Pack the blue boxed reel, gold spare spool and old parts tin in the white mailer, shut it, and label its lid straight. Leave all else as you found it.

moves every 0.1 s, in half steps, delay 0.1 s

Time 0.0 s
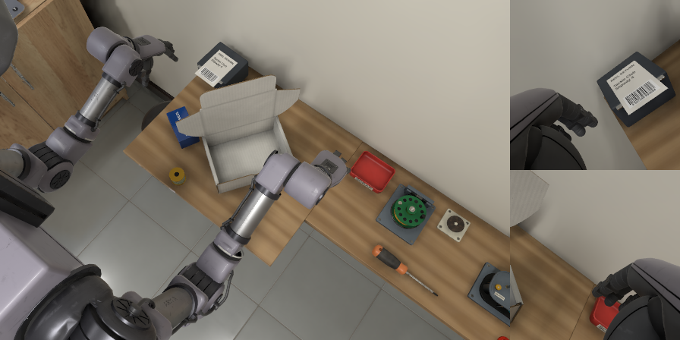C569 R538738337500600500561500579096t515488623i526605624m505606625r484606622l460602603e469719267 L431747422500600500439500421096t515512623i526395624m505394625r484394622l460398603e379720335

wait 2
Lr501511501l501502501
Lr504542494l505524507
Lr505563467l511553495
Lr503550447l512560467
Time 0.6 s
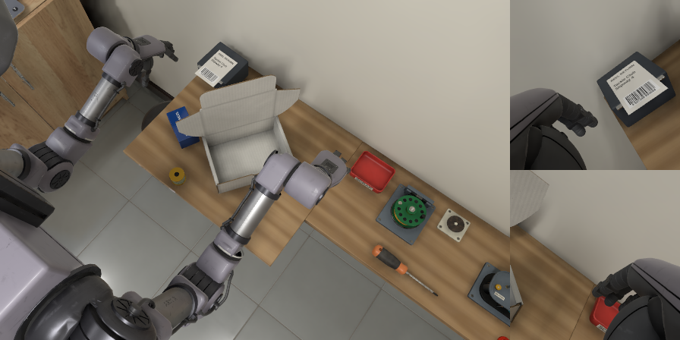C569 R538738337500600500561500579096t515488623i526605624m505606625r484606622l460602603e469719267 L431747422500600500439500421096t515512623i526395624m505394625r487424620l464414609e379720335

Lr501521458l507537454
Lr500503480l501509466
Lr500501493l499498485
Lr500500495l500499494
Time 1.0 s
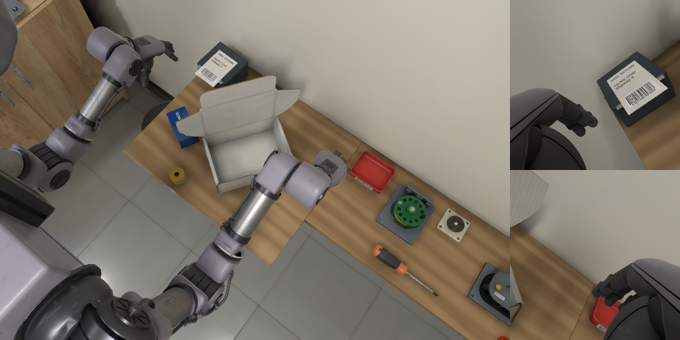C569 R538738337500600500561500579096t515488623i526605624m505606625r484606622l460602603e469719267 L431747422500600500439500421096t515512623i526395624m505394625r489460571l473463566e379720335

hold
Rr501490501l500498501
Rr504458494l505476507
Rr505437467l511447495
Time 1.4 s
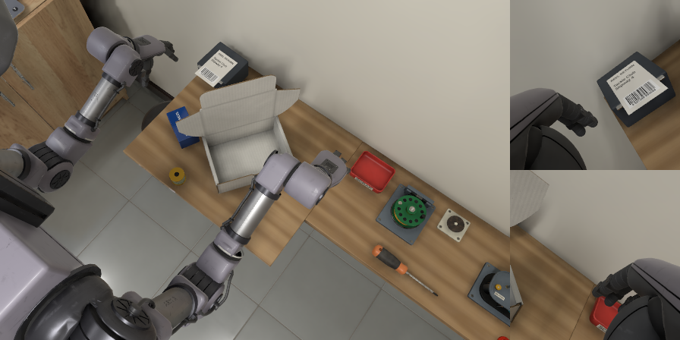C569 R538738337500600500561500579096t515488623i526605624m505606625r485599623l461600604e469719267 L431747422500600500439500421096t515512623i526395624m505394625r489460566l473462560e379720335

Rr503450447l512440467
Rr501479458l507463454
Rr500497480l501491466
Rr500499493l499502485
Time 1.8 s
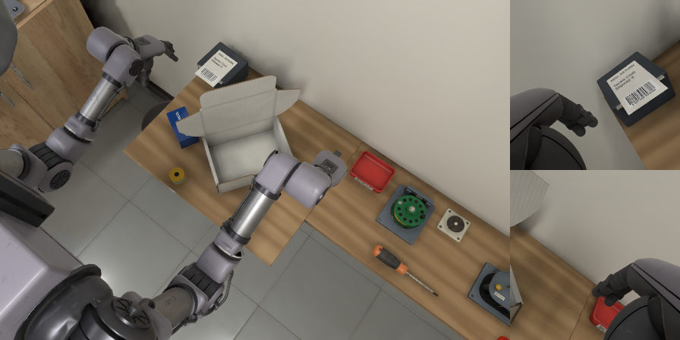C569 R538738337500600500561500579096t515488623i526605624m505606625r489540572l473536569e469719267 L431747422500600500439500421096t515512623i526395624m505394625r489460566l473462560e379720335

Rr500500495l500501494
R493498499502496503500t500503501i500497501m500496500 L499502489500506500500t500497501i500503501m500504500
R478496498506490510500t500507501i499493501m500493500 L497506474503514501500t500493501i499507501m500507500
R464494497509484516500t500510501i499490501m500490500 L494510457503524501500t500490501i499510501m500510500
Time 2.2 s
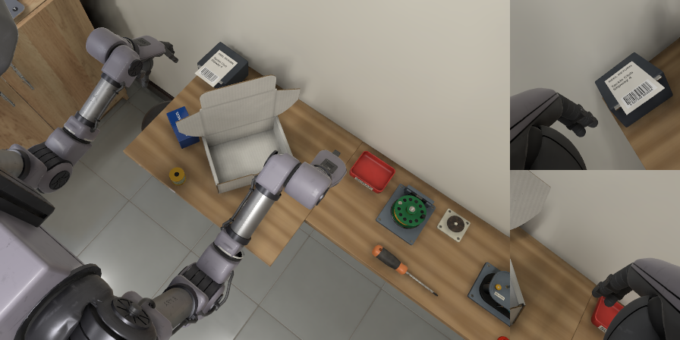C569 R538738337499600501560500580096t515488623i526605625m505605625r489540567l473538560e469720267 L431747422500600500438500422096t515512623i526395625m505395625r489460566l473462560e378720335

R454492496512480521500t500511500i499490500m500490500 L493514444503532501500t500489500i499510500m500511500
R450490496514478524500t500510500i499491500m500489500 L492514438503536501500t500495500i500503500m500505500
R448490497515476526500t500510500i499490500m500489500 L493514435503538501500t500496500i500503500m500504500
R446490498515476526500t500511500i499490500m500489500 L493514435503538501500t500493501i500503500m500503500r500500499l500500499
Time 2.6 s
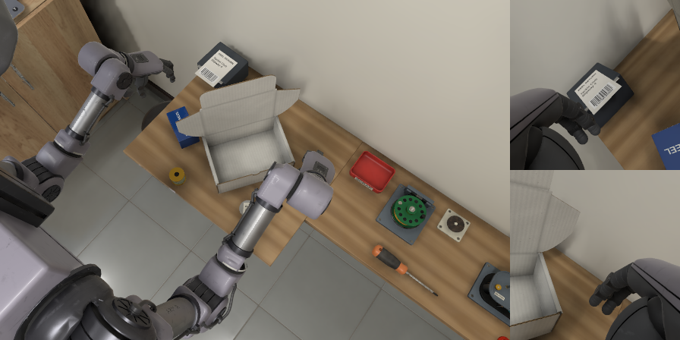C569 R527736337482598508546501589073t515503624i524590626m505591625r489540566l473538560e471721261 L429750409499600504420502440078t515500624i525406626m505407625r489460566l473462560e373723327

R446490498515476526500t500511500i499490500m500489500 L491514436503538501500t500498500i500500499m500502500r500500499
R446490498516476528500t500511500i499490500m500489500 L491516436503538501500t500499500i500499500
R446490498516476528500t500510500i499490500m500489500 L491516436504538500500t500502500i500500499r500500501
R446490498517476525500t500510500i499495500m500495500 L493514435504538500500i500501500l500500501
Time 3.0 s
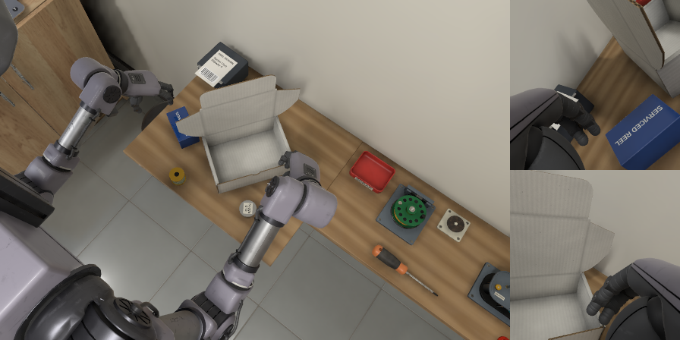C569 R514734337462592514530498595046t515516624i523577626m505576625r489540566l473538560e475721253 L428753395500600507406502465073t515496625i525407625m505409625r489460565l473462559e368724318

R446492498517476525500t500502500i499494500m500495500 L493514435503538501500t500501500i500501500
R447492500515476526500t500503500 L491514436503538501500
R448492502515476526500i500497499 L491514436504538502500
R454494501513480523500t500510498i500495498m500495498r500500498l500500498 L491514436504538502500
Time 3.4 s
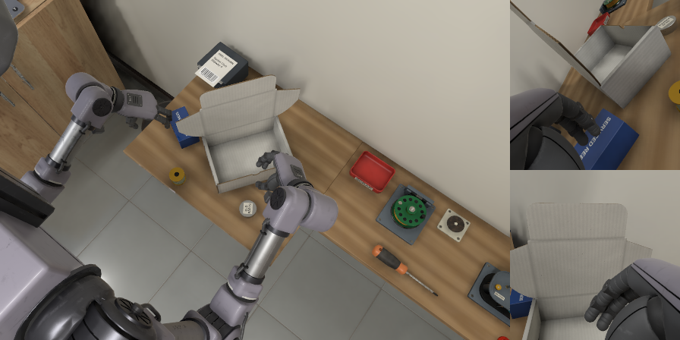C569 R502731337444581515513491599033t515522624i523570626m505570625r489540566l473538560e478721246 L426756381502599510400502493074t515497625i525409625m505409625r489460566l473462560e364725310

R465494499510484517500t500502500i500500499m500499500r500500499l500500499 L493516435503538501500
R479496500507490512500t500503499i500498500m500498499 L491516436503538501500
R491498500t500497501i500502501m500502501r500500501l500500501 L492514438503538501500
L494512446501532502500
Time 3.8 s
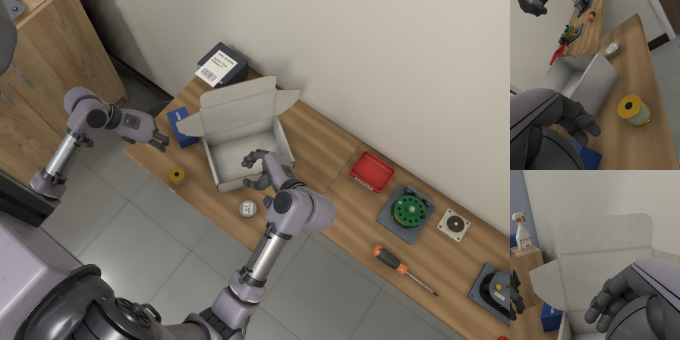C569 R495730336434574513505486599026t515527624i522568625m505567624r489540565l473538559e479720245 L424760367504599513402501522074t515497625i525409625m505409625r489460566l473462560e364724301

L495510459501524502500
Rt500499500 L497506474501516502500
L499502489
hold
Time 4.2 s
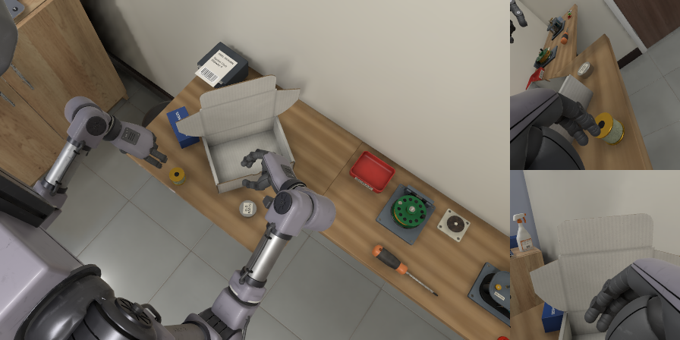C569 R495730336434574513505486599030t515525624i522569625m505569625r489540566l473538560e479720245 L424761359505599513407500537074t515497625i525409625m505409625r489460567l473462560e366723294

hold
hold
B499496496
B498485487
B495471476
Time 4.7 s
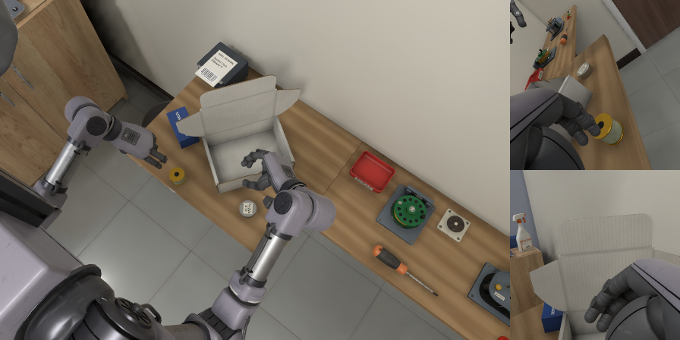C569 R495730336434574514505486599030t515525624i522569625m505569625r489540566l473538560e479720244 L424761359505599513407500537074t515497625i525409625m505409625r489460567l473462560e366723294

B492457465
B490447456
B489442451
B488441450
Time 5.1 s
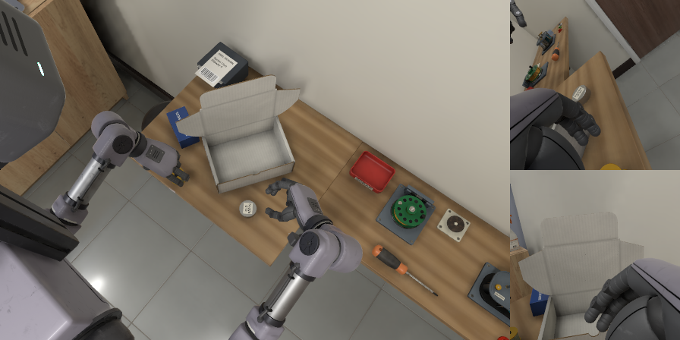C569 R512730314435574520514486598030t515525624i522569625m505569625r489540566l473538560e487720224 L444761344506599512411500546074t515498625i525409625m505409625r489460567l473462560e380723285

B489445453
B491453460
B493463469
B496477480
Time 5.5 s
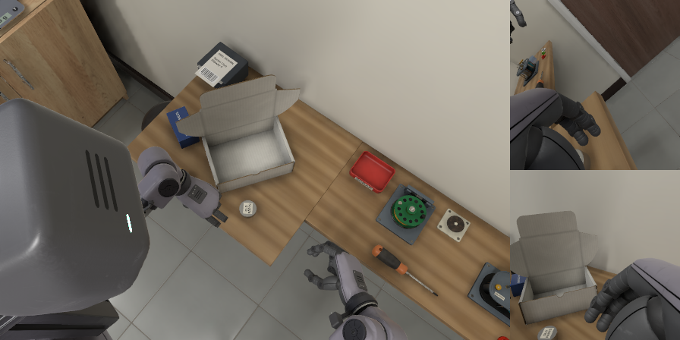C569 R533730279439574529528486595030t515525624i522569625m505569625r489540566l473538560e495720194 L469761318508599511418500558074t515498625i525409625m505409625r489460567l473462560e398723269

hold
hold
hold
hold
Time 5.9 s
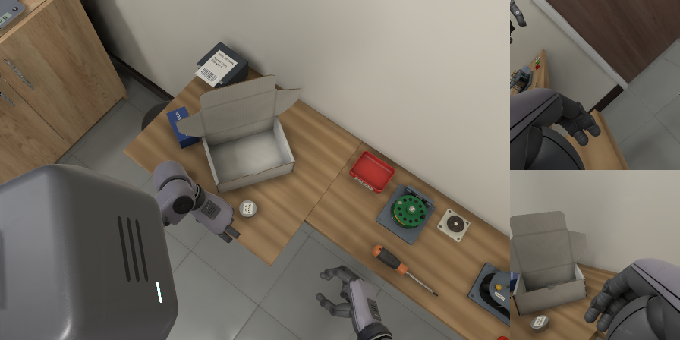C569 R537730271440574531531486594030t515524624i522569625m505569625r489540566l473538560e497720186 L475761312508599511420499561074t515498625i525409625m505409625r489460567l473462560e402723265

hold
hold
hold
hold
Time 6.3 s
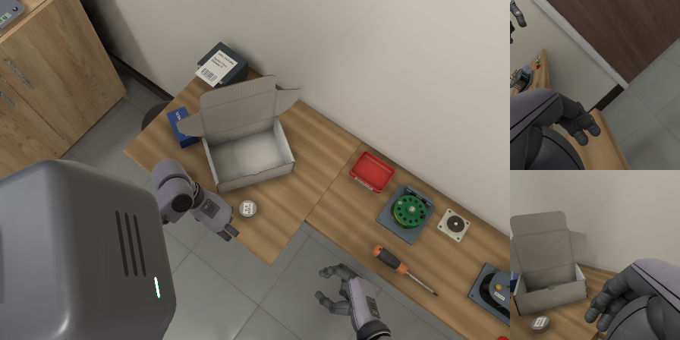C569 R537730271440574531531486594030t515524624i522569625m505569625r489540566l473538560e497720187 L475761312508599511420500561074t515498625i525409625m505409625r489460567l473462560e401723265

L503500501
L515500510
L531500522
L549500534
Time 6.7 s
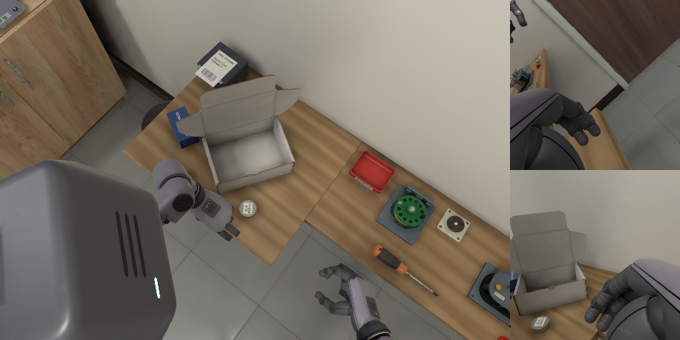C569 R537730271440574531531486594030t515524624i522569625m505569625r489540566l473538560e497720187 L476761313508599511420500561074t515498625i525409625m505409625r489460567l473462560e403723266

L560498542
L565498546
L561500543
L548500532
